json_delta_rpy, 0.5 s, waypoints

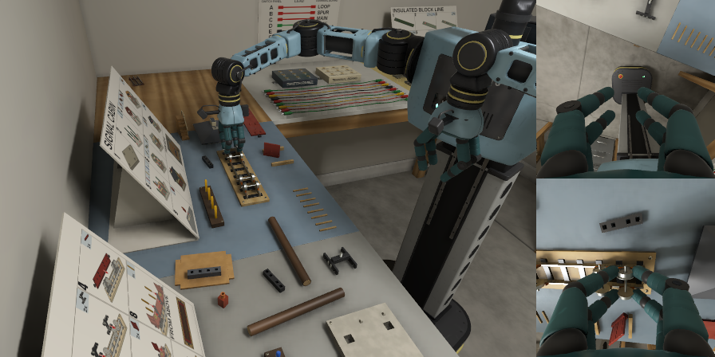R 450 -468 40, 3 9 -100, -32 -94 -10, 16, tips 19 -16 130, 19 16 131, -19 16 131, -19 -16 131. L 317 68 211, -1 0 -100, 0 -100 0, 30, tips 19 23 131, 19 -23 131, -19 -23 131, -19 23 131. Base. Camera 964 313 588, -53 -62 -58, -78 62 4

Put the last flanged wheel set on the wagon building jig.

{"right": {"position": {"x": -0.4, "y": -0.4, "z": -5.6}, "grip": 0.01, "thumb": {"thumb_x": -0.4, "thumb_y": 5.5, "thumb_z": -1.7}, "index": {"index_x": 1.0, "index_y": -12.0, "index_z": -5.0}, "middle": {"middle_x": 1.0, "middle_y": -11.0, "middle_z": -4.0}, "ring": {"ring_x": 1.0, "ring_y": 12.0, "ring_z": -5.0}}, "left": {"position": {"x": -0.1, "y": 0.1, "z": 0.0}, "thumb": {"thumb_x": 0.0, "thumb_y": -0.5, "thumb_z": 0.1}, "index": {"index_x": 0.0, "index_y": -0.4, "index_z": 0.1}, "middle": {"middle_x": 0.0, "middle_y": -0.4, "middle_z": 0.1}, "ring": {"ring_x": 0.0, "ring_y": 0.4, "ring_z": 0.1}}, "base": {"forward": -0.1, "left": 0.0, "turn_left": 0.0}}
